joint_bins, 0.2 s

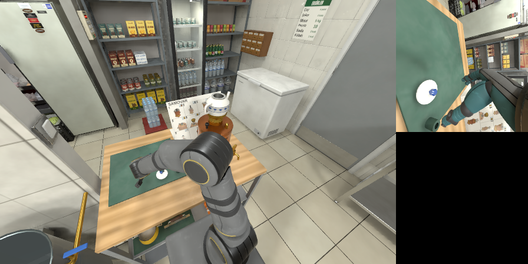R joints -11 18 24 118 -79 42 68, 479 141 977, 13 -49 -86, 96 26 0, 81, tips 13 -9 103, 17 87 105, 3 88 105. Torso joints 579. Base. Camera 16 124 1559, 68 -31 -66, -42 -91 0

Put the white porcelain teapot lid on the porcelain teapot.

125 135 126 127 120 129 137 255 128 128 128 128 128 128 128 128 128 128 128 128 128
